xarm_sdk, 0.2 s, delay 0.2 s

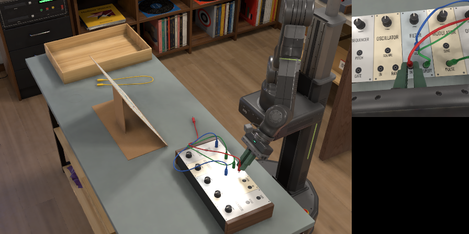R 473 296 969, 57 -4 -82, -7 -100 0, 10. Base. Camera 1241 1157 2118, -39 -67 -63, -87 50 0
arm.set_servo_cartesian([473.1, 296.1, 969.2, 179.8, -34.8, -3.6])
arm.set_gripper_position(78)
base.move(0.0, 0.0, 0.0)

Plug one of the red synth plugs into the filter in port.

arm.set_servo_cartesian([473.1, 296.6, 954.2, 179.8, -34.8, -3.6])
arm.set_gripper_position(0)
base.move(0.1, 0.2, 0.0)
